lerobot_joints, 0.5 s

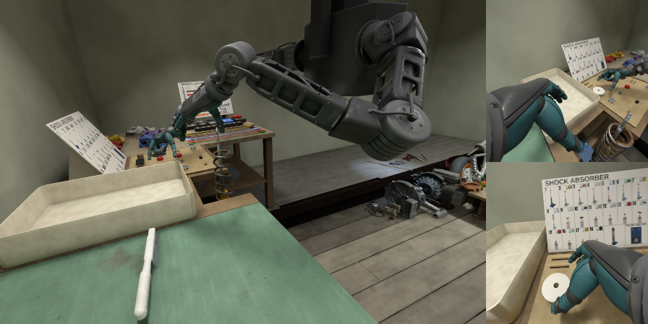R joints 88 47 -120 78 64 -9 87, 690 -244 895, 16 59 -79, 97 -26 0, 61, tips 15 -5 124, 15 99 125, 6 43 74, -10 40 66. L joints 41 33 -29 102 64 -75 28, 576 109 1052, -16 -47 -87, -94 34 -1, 91, tips 15 6 124, 21 -99 125, 4 -100 125, -13 -99 121. Torso joints 374. Base. Camera 697 738 1182, -33 -88 -35, -93 37 -7
{"right_j1.pos": 87.7, "right_j2.pos": 47.1, "right_j3.pos": -120.4, "right_j4.pos": 78.3, "right_j5.pos": 64.1, "right_j6.pos": -8.9, "right_j7.pos": 87.1, "right_grip.pos": 64, "right_thumb_x.pos": 15.2, "right_thumb_y.pos": -5.2, "right_thumb_z.pos": 124.1, "right_index_x.pos": 15.4, "right_index_y.pos": 98.6, "right_index_z.pos": 125.0, "right_middle_x.pos": 6.0, "right_middle_y.pos": 43.4, "right_middle_z.pos": 74.0, "right_ring_x.pos": -10.2, "right_ring_y.pos": 40.3, "right_ring_z.pos": 66.1, "left_j1.pos": 41.3, "left_j2.pos": 33.3, "left_j3.pos": -29.1, "left_j4.pos": 101.7, "left_j5.pos": 64.4, "left_j6.pos": -74.7, "left_j7.pos": 27.9, "left_grip.pos": 94, "left_thumb_x.pos": 15.0, "left_thumb_y.pos": 6.1, "left_thumb_z.pos": 124.1, "left_index_x.pos": 20.9, "left_index_y.pos": -99.3, "left_index_z.pos": 125.1, "left_middle_x.pos": 4.4, "left_middle_y.pos": -99.8, "left_middle_z.pos": 124.9, "left_ring_x.pos": -12.7, "left_ring_y.pos": -99.5, "left_ring_z.pos": 121.5, "t1.pos": 373.8, "forward.pos": 0.0, "left.pos": 0.0, "turn_left.pos": 0.0}

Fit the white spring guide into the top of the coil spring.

{"right_j1.pos": 78.5, "right_j2.pos": 43.3, "right_j3.pos": -111.8, "right_j4.pos": 73.5, "right_j5.pos": 54.9, "right_j6.pos": -10.4, "right_j7.pos": 91.7, "right_grip.pos": 63, "right_thumb_x.pos": 15.2, "right_thumb_y.pos": -5.2, "right_thumb_z.pos": 124.0, "right_index_x.pos": 15.4, "right_index_y.pos": 98.7, "right_index_z.pos": 124.9, "right_middle_x.pos": 6.0, "right_middle_y.pos": 43.4, "right_middle_z.pos": 73.9, "right_ring_x.pos": -10.2, "right_ring_y.pos": 40.2, "right_ring_z.pos": 66.0, "left_j1.pos": 41.3, "left_j2.pos": 33.3, "left_j3.pos": -29.1, "left_j4.pos": 101.7, "left_j5.pos": 64.4, "left_j6.pos": -74.7, "left_j7.pos": 28.0, "left_grip.pos": 94, "left_thumb_x.pos": 14.9, "left_thumb_y.pos": 6.3, "left_thumb_z.pos": 124.2, "left_index_x.pos": 20.9, "left_index_y.pos": -99.5, "left_index_z.pos": 125.2, "left_middle_x.pos": 4.5, "left_middle_y.pos": -100.1, "left_middle_z.pos": 125.1, "left_ring_x.pos": -12.7, "left_ring_y.pos": -99.4, "left_ring_z.pos": 121.5, "t1.pos": 373.8, "forward.pos": -0.1, "left.pos": 0.0, "turn_left.pos": 0.0}
